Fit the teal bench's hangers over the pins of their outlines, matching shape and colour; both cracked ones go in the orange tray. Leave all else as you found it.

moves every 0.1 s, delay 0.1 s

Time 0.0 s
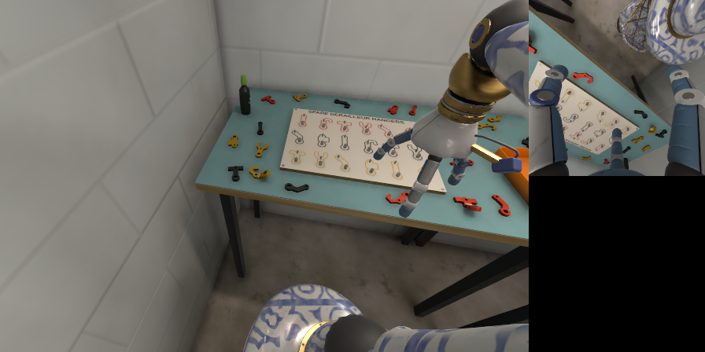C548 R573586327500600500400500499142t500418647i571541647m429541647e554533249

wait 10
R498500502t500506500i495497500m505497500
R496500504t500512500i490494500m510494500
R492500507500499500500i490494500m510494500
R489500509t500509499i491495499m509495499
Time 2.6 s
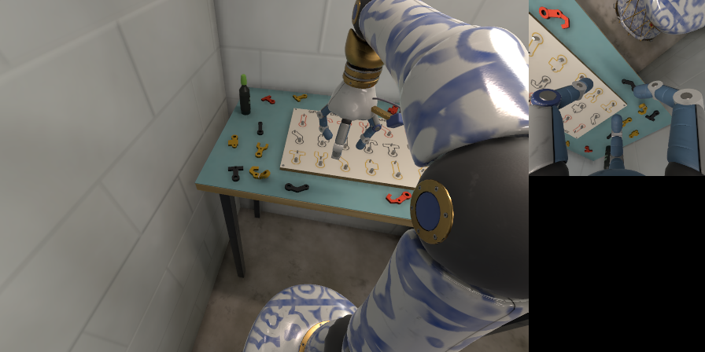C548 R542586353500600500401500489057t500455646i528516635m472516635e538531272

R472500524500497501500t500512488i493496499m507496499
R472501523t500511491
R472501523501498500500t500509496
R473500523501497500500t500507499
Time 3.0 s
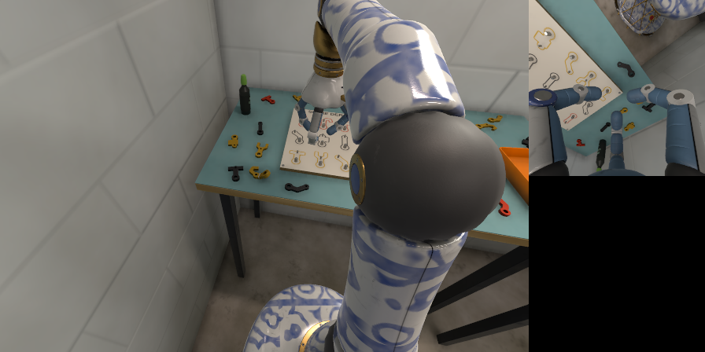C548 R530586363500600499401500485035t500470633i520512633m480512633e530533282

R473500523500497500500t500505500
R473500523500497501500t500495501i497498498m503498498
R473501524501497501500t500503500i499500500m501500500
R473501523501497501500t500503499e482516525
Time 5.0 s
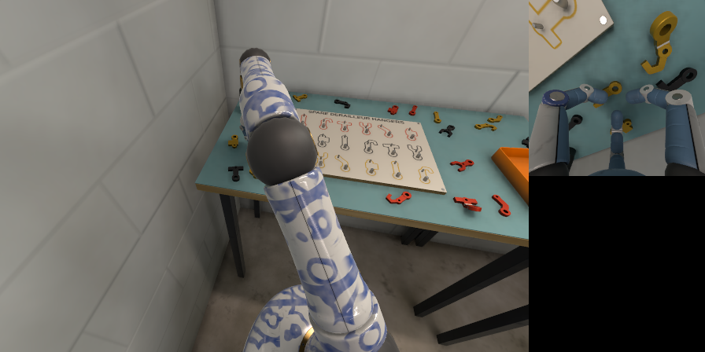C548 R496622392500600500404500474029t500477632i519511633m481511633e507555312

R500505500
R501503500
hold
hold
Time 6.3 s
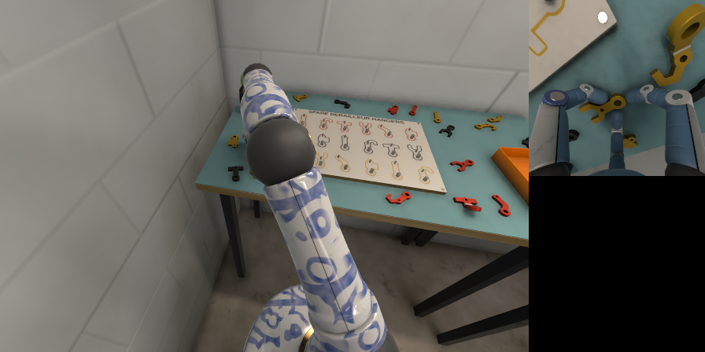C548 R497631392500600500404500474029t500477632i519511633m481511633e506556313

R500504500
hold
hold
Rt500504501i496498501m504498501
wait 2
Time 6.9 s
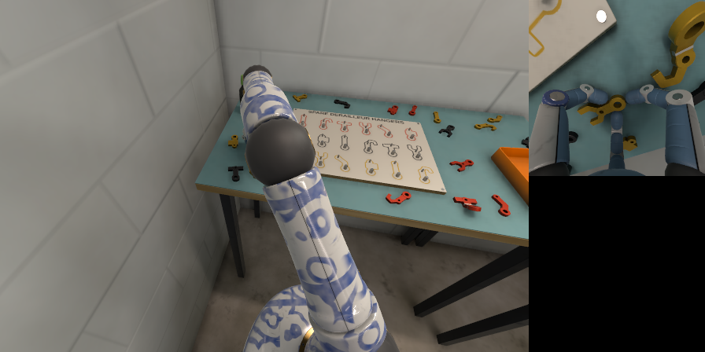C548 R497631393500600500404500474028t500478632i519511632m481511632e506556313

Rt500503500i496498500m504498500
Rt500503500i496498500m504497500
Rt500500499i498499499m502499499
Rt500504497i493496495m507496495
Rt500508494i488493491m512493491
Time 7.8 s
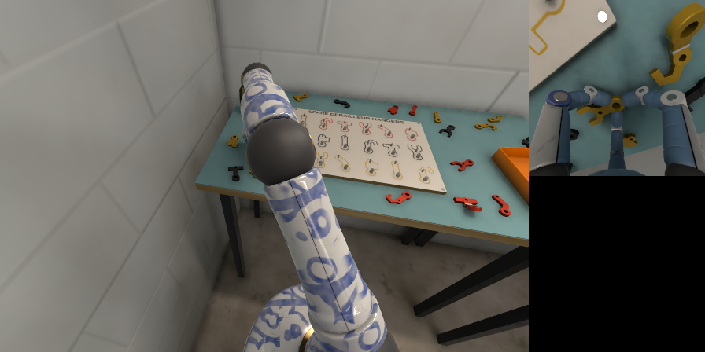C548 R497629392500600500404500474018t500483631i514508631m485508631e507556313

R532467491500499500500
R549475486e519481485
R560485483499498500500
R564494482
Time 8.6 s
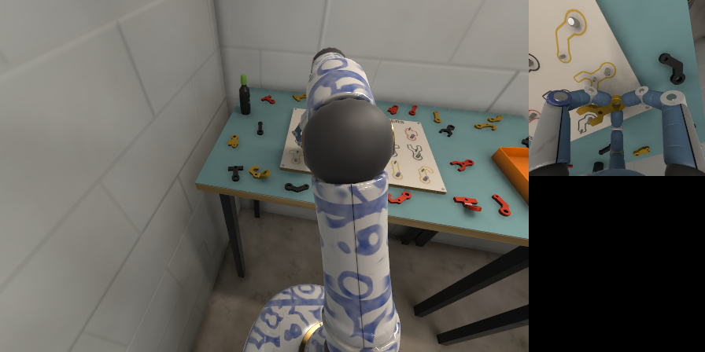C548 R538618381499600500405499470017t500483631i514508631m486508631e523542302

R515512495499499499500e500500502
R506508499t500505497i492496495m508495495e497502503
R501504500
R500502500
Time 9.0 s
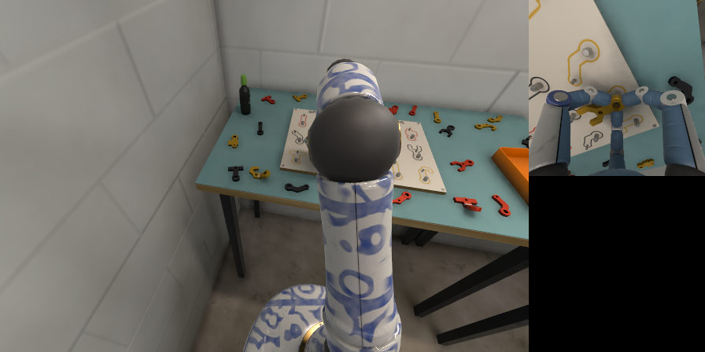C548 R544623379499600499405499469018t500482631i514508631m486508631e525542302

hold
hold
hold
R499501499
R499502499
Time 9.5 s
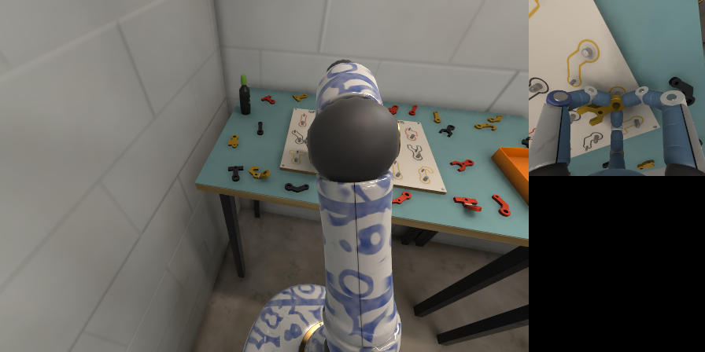C548 R544623379500600499405500469018t500482631i514508631m486508631e525542303

R499503499
R500504499
R500505499
R500506499
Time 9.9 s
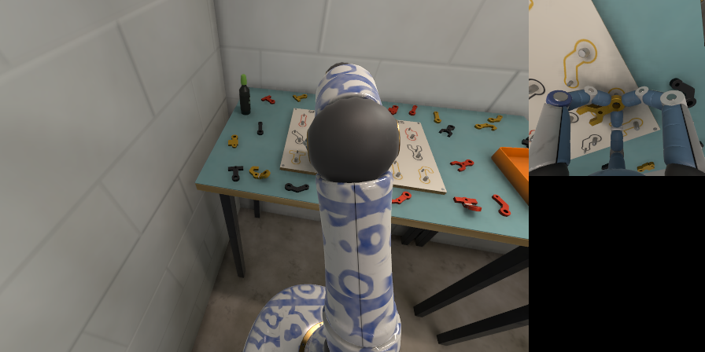C548 R543625378500600499405500469018t500482631i514508631m486508631e525542303

R500507500
R500507500
R501504500
hold
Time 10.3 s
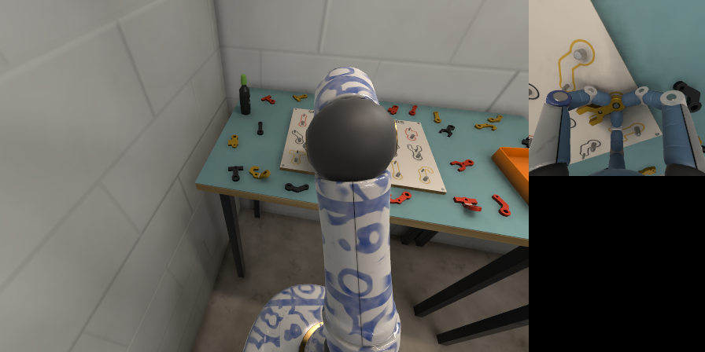C548 R543627378500600499405499469018t500482631i514508631m485508631e525543303

hold
Rm508494494
Rt500504498i494496497m506495496
Rt500501499i498499499m502498499
R500499500t500499500i501500500m500501500
Rt500499500i501501500m499501500
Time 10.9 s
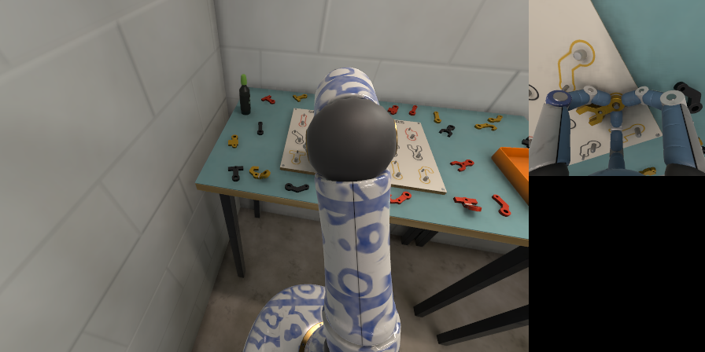C548 R544627378500600499405500469018t500482632i514508632m485508632e525543303

R500497500t500498500i502501500m499501500
R500491500t500498500i502501500m498501500
R499485499500502500500t500497500i503502500m497502500
R495481496500510500500
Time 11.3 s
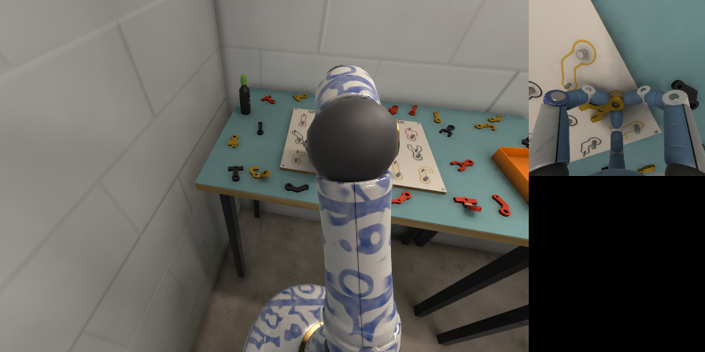C548 R544625378500600499405500469023t500479632i516509632m483510632e525542303

R489480491500520500500i502502500
R482483486500533500500i502501500
R478489482500543500500t500499501i502501501e490492479
R475494480500548500500m499501501e489493478
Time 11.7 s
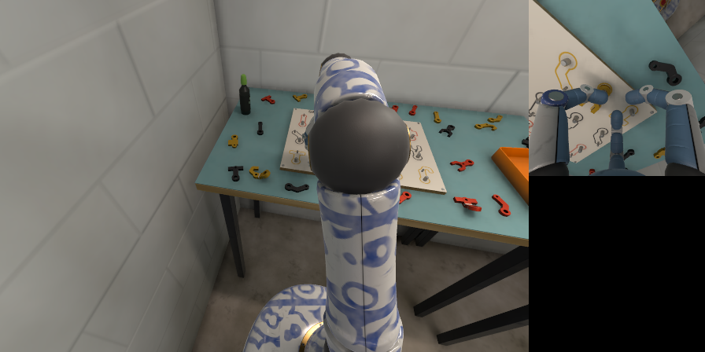C548 R538618374500600500400500505028t500478632i519511632m481511632e524540297

R474497479500551500500
R473500478500552500500
R474502479500551500500
R476505481499548501500
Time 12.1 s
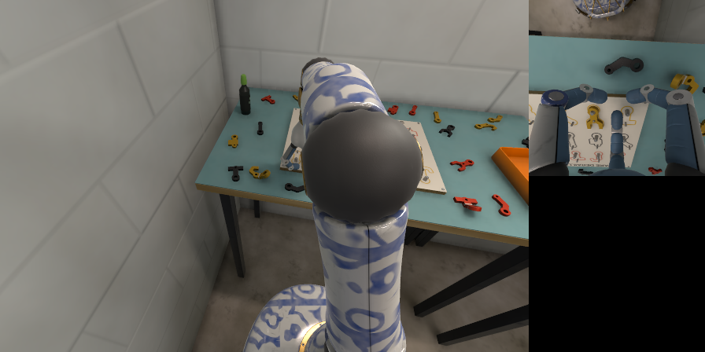C548 R527617365500600501428500570030t500477633i520511633m480512633e521536287

R478509482499544501500
R484513487500532501500e493499491
R491514492500520500500e492501496
R496510497500509500500
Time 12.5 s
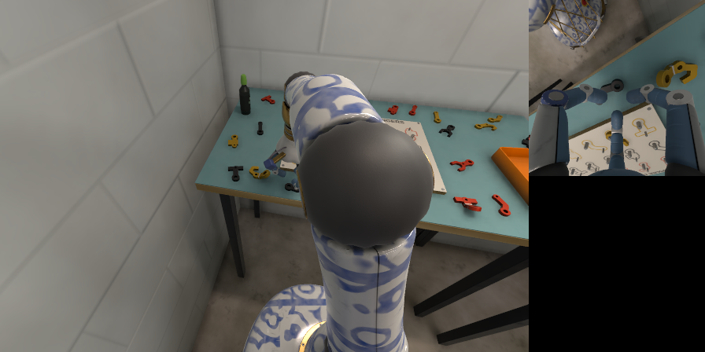C548 R519621359500600500475500597030t500477633i520511633m480512633e519535282

R499505499
hold
hold
R500500500
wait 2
R500503500
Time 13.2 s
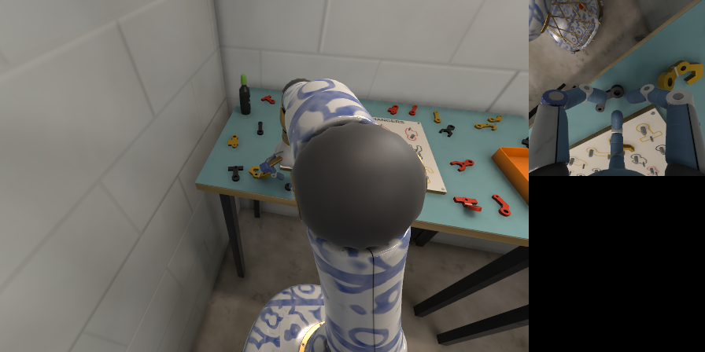C548 R519624358500600500480500598030t500477633i520511633m480512633e518535281

R500506500
R500508500
R500510500
R500512500
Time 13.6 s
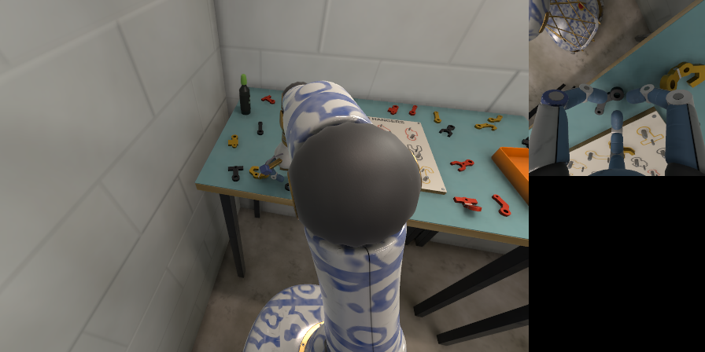C548 R519626358500600500480500598030t500477633i520511633m480512633e517536282

R500512500
R500509500
R500506500500501500500
R500503500
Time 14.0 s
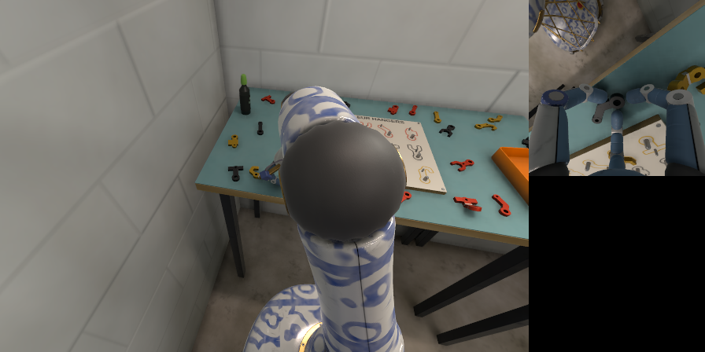C548 R519630358500600500480500598030t500477633i520511633m480512633e516537283

hold
hold
Rt500503500i498499500m503498500
Rt500506500i496498500m505497500
hold
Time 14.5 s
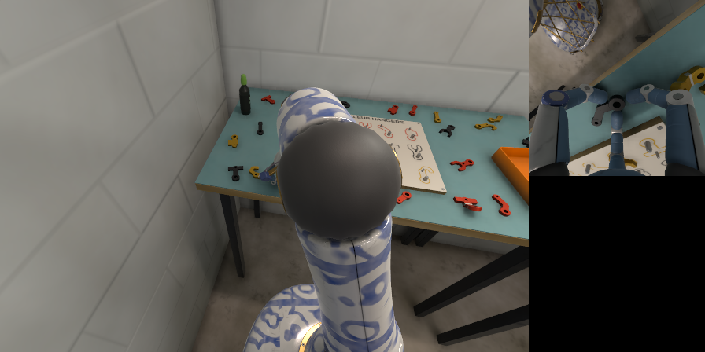C548 R518631358500600500480500598028t500478633i519511633m481511633e515537284

Rt500504500i496497500m505497500
Rt500503500i496497500m505497500
Rt500498500i498499500m500500499
Rt500503497i495498496m505497496
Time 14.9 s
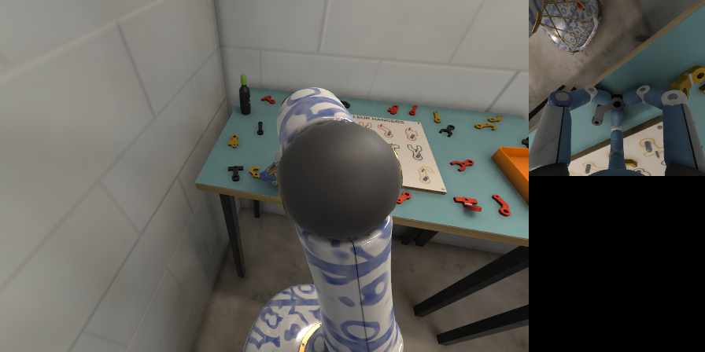C548 R519631359500600500480500598019t500482633i516509633m485509634e515537284

Rt500507494i490495492m510494492
R501499500t500511493i486493489m514492489
R501491500t500507496i492495495m509495494
R501482502500497500500t500506497
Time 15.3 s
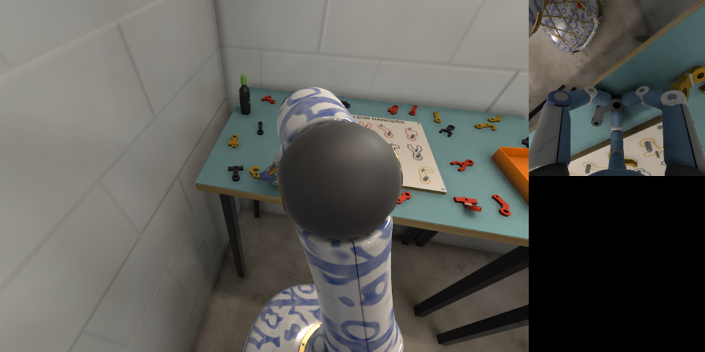C548 R519631358500600500480500598018t500483631i515508631m486508632e516537284

R502473511500487500500m509494494
R505469523500475500500
R509474535499463500500i491495495
R512483544499453500500t500508496i489494494m511493493
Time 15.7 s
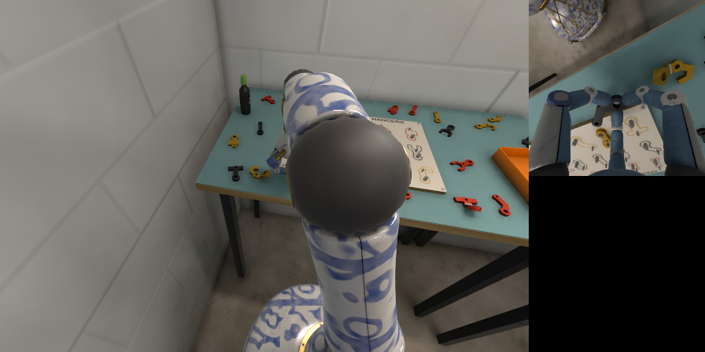C548 R520619365500600500457500590018t500483632i515508631m486508632e517537285

R512492548500448500500t500509495i488494492m512492491e495520544
R513497549501447500500m513492491e500522545
R512500549501447500500i488493491e506525546
R513503549501447500500e512528546
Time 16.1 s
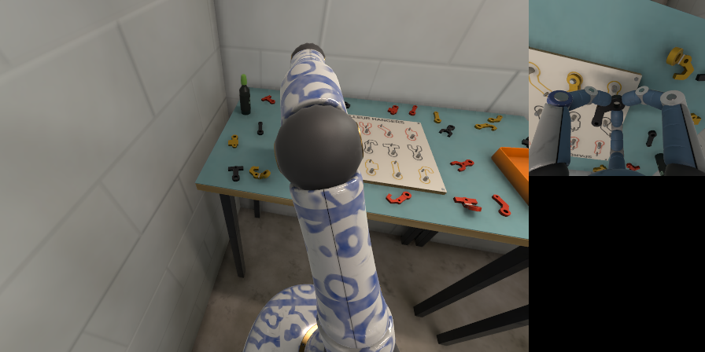C548 R525616384500600499407500538017t500483632i515508632m486508632e516544302

R512507546501450500500e515530543
R511509542501454501500e517531540
R509512532501466501500
R506514520501478500500
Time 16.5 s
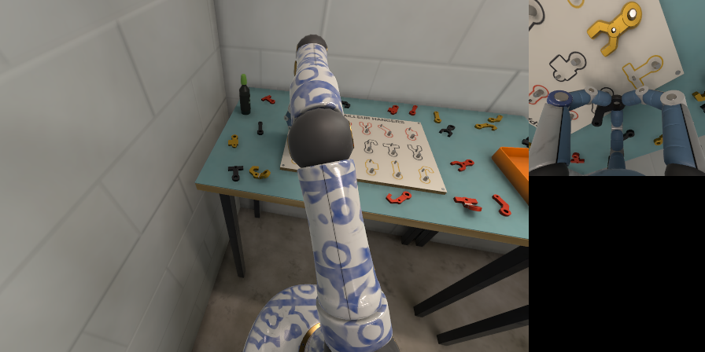C548 R530618402500600499404500471017t500483632i515508632m486508632e522557321

R502511509501489500500
R500506503
R500502500t500506496i492496494m508493494
hold
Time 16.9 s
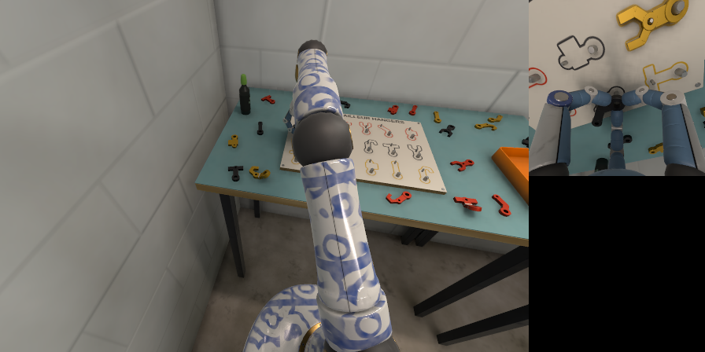C548 R531622406500600499409500458017t500483632i515508632m486508632e524562326

hold
R500503501500502500500i492496495
R499506501500503500500
R499508501
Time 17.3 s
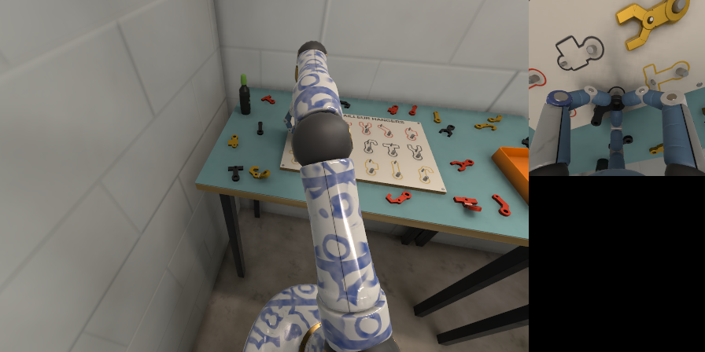C548 R531623406500600500409500459018t500482632i514508631m486508632e524562326

R499508500
R500509500
R500509500
R500506500
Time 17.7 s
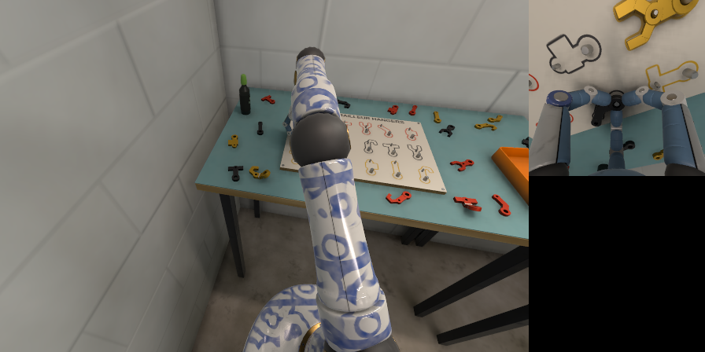C548 R530627406500600500408500460018t500482632i515508631m486508632e523562326

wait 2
Rt500503498i496497497m504497497
R500499500t500499500i499500500m501500500
Ri501500500m499500500
R501498500t500499500i501501500m498501500
R501494500t500498500i502501500
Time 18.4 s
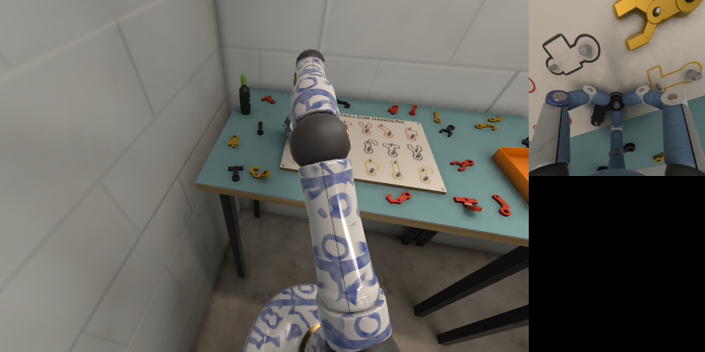C548 R530627406500600500408500460020t500481632i515508632m485508632e523562326

R500487500t500497500i502502500m498501500
R500475500t500497500i503502500m498501500
R500467500m497502500
R500469500
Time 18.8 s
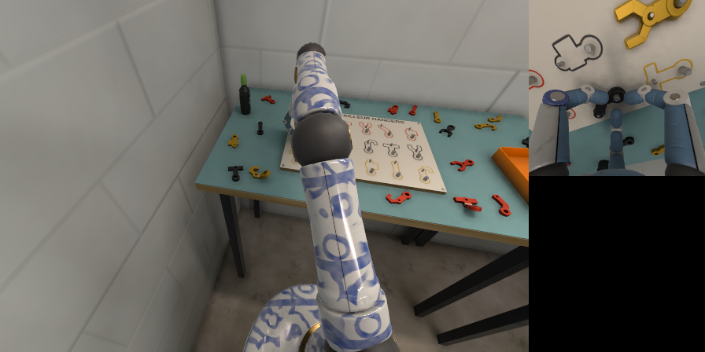C548 R531622406500600500408500460025t500478632i518510632m483509632e524562326

R499478500
R500489500
hold
hold
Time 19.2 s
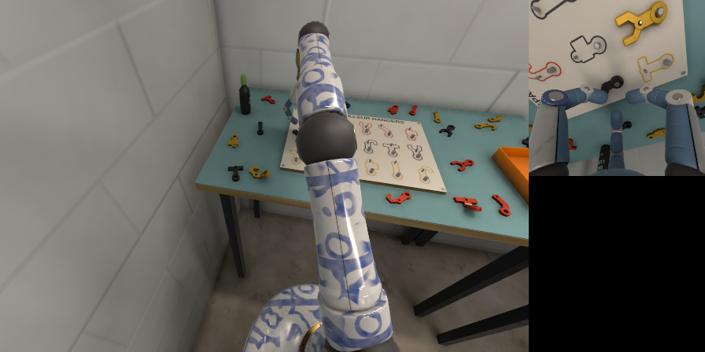C548 R530612406500600500408500460028t500477632i519511632m481511632e526562327

hold
B501500500
Rt500500501 B505502500
B512504500
Rm500501500 B519506500
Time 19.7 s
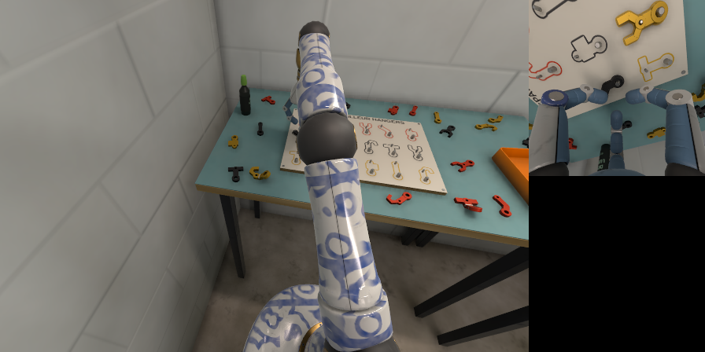C548 R530612407500600500408500460029t500477633i519511632m481511632e526563327

B525508500
B529510500
B533512500
B538513500
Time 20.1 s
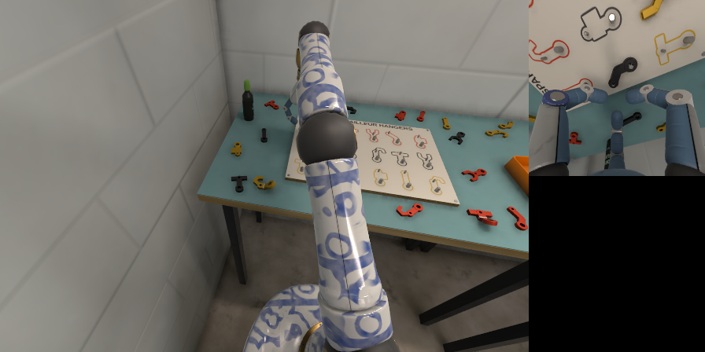C548 R530612406500600500408500460029t500477633i519511632m481511632e527563325

B541514500
B544515500
B545516499
B545516499
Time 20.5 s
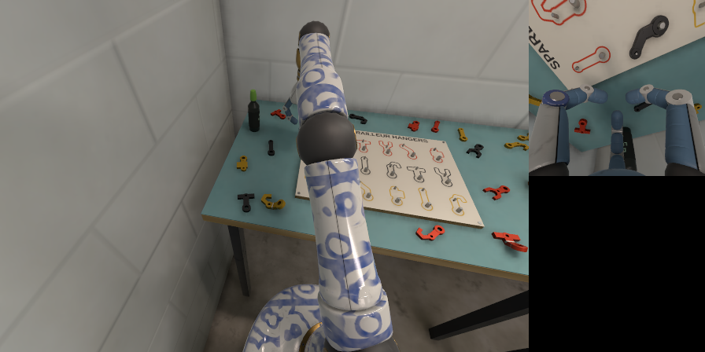C548 R530612407500600500408500460029t500477633i519511632m481512632e527563325

B544515500
B543514500
B540513500
B536512500
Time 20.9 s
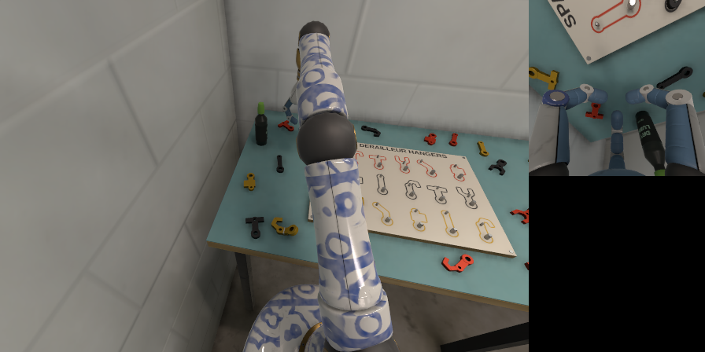C548 R530612406500600500408500460029t500477633i519511632m481512632e527563324

B532511500
B527510500
B522508500
B516505500
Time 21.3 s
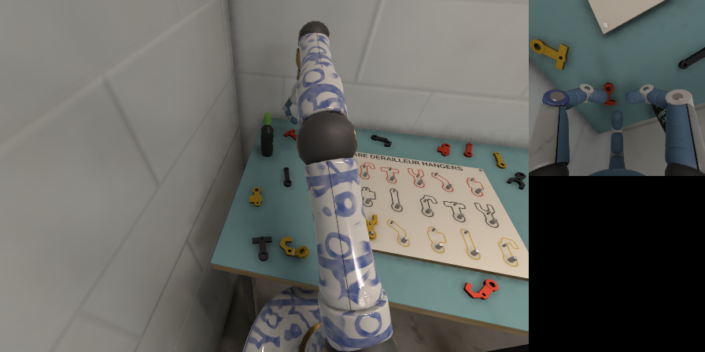C548 R530612406500600499408500460029t500477633i519511632m481512632e527563325

B510503500
hold
hold
hold
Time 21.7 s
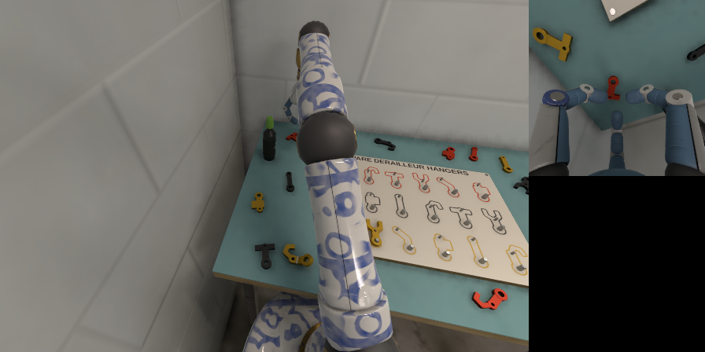C548 R531612406500600500408500460029t500477633i519511632m481512632e526563327

hold
hold
hold
R496500508500506500500t500499499i501501500m499500500
R492502516500512500500t500497499i503502500m497502500
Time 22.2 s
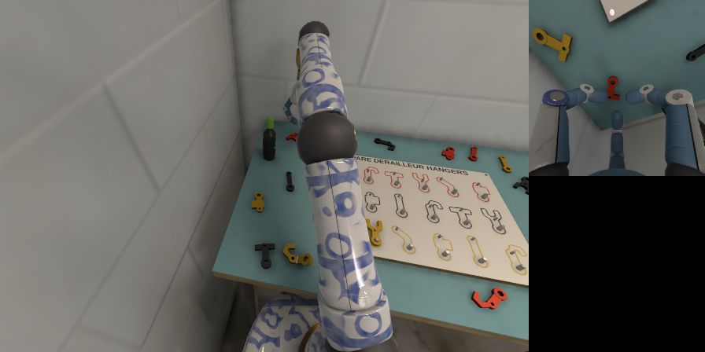C548 R530612407500600500408500461029t500477633i519511632m481512632e526563327

R490512520500515500500t500497500
R490521518500515500500
R493525512500510500500
R497525505m499500500
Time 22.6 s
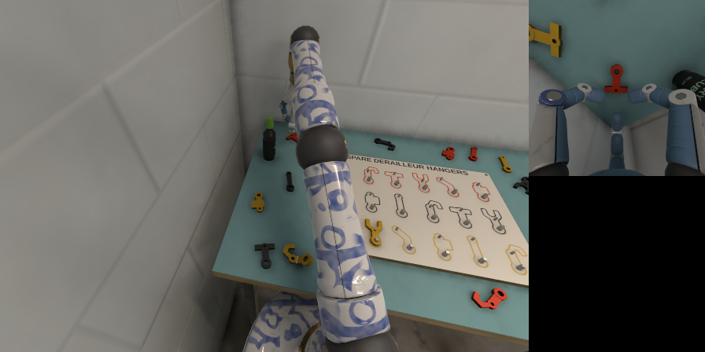C548 R526618414501600500402500480035t500474633i522513632m478513632e528575335

R499516501
R500507500
hold
hold
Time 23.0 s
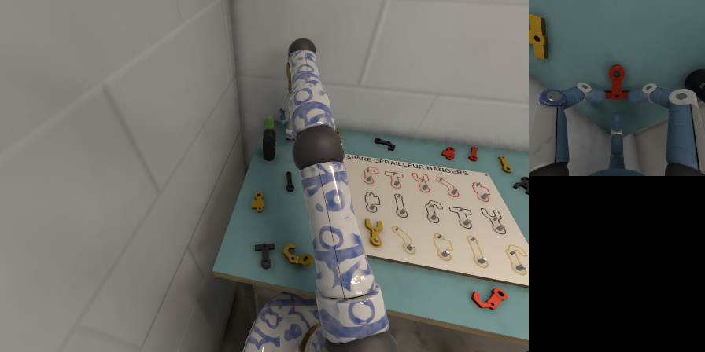C548 R526624415500600499402500482036t500474633i522513632m477513632e526576335

hold
R500505500
R500510500500501500500
R500513500
R501514500
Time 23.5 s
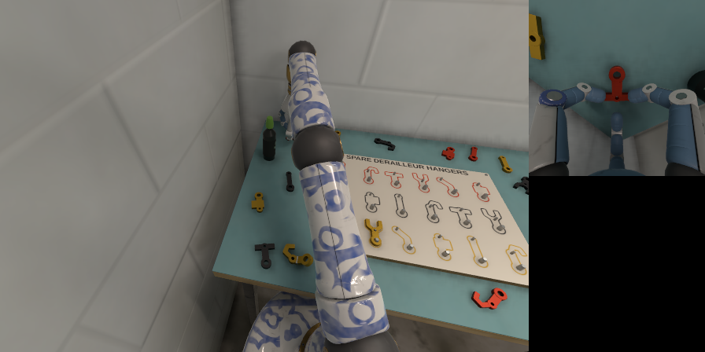C548 R526626415500600499402500482036t500474633i522513632m477513632e526575335

R501512500
R500508500
R500504500
hold
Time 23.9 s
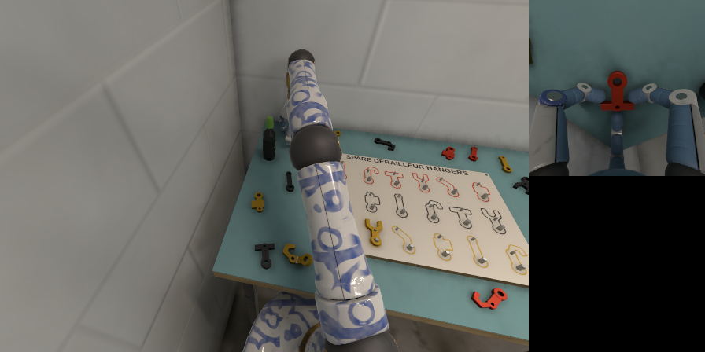C548 R526631415500600500402500482036t500474632i522513632m477513632e524574334

Ri501500501
Rm500500501
Rt500502501i498499501m502499501
Rt500505501i496498501m504498501
hold
Rt500504500i496498500m504498500
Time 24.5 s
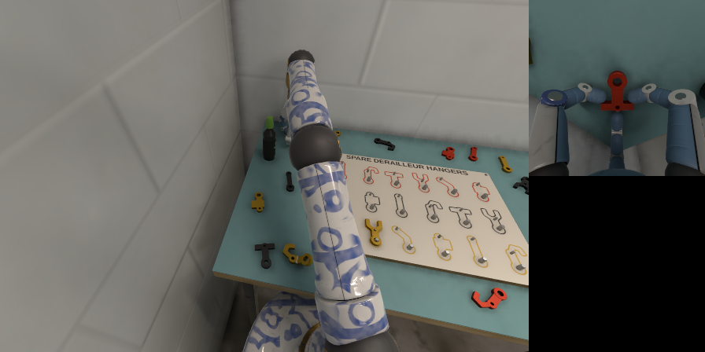C548 R526631415500600500402500482033t500476633i521512632m479512632e524574334

Rt500503500i496498500m504497500
Rt500503500i496498500m504497500
Ri496498500m504498500
Rt500503500i496498500m500500501
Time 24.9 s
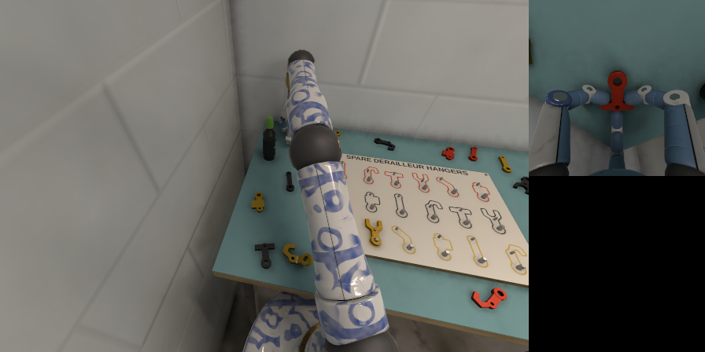C548 R526631415500600500402500482023t500481632i516510632m483510632e524574334

Rt500503500i501500500
Rt500504500m499501500
Rt500500499i498499499m503499499
Rt500502498i493496496m507496496
